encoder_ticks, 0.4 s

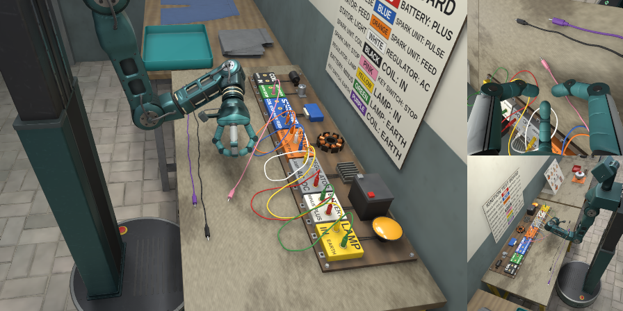R joints -9 3 113 -78 -112 -106, 366 -131 93, 0 -51 -86, 17 85 -51, 24, tips 0 -20 136, 18 10 136, -18 10 136. Torso joints 698. Base. Camera 233 -894 755, 13 75 -65, 99 -14 3
1945,2079,3335,1156,775,846,24,0,-20,136,18,10,136,-18,10,136,698,0,0,2048

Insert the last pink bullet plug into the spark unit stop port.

1994,2090,3182,1165,792,923,24,0,-20,136,17,11,137,-18,10,136,698,0,0,2048
